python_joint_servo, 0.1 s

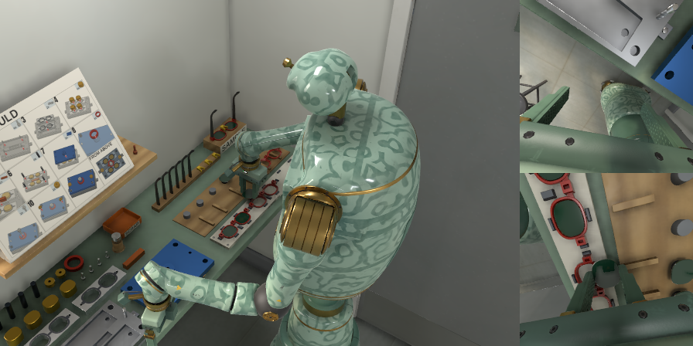R joints 1 43 -22 100 68 -98 -17, 321 -349 871, 1 0 -100, 94 -33 1, 38. L joints 10 -5 9 97 41 -131 38, 387 263 910, 0 0 -100, 0 -100 0, 110. Torso joints 499. Base. Camera -93 1138 2321, 18 -73 -66, -97 -26 1
right.servo_j([0.010, 0.742, -0.390, 1.749, 1.186, -1.709, -0.298])
right.gripper.move(0.038)
left.servo_j([0.175, -0.092, 0.159, 1.690, 0.721, -2.293, 0.663])
left.gripper.move(0.110)
torso.move(0.499)
base.move(0.000, 0.000, 0.000)

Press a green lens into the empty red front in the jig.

right.servo_j([-0.083, 0.772, -0.382, 1.818, 1.153, -1.670, -0.282])
right.gripper.move(0.032)
left.servo_j([0.176, -0.093, 0.159, 1.689, 0.720, -2.295, 0.663])
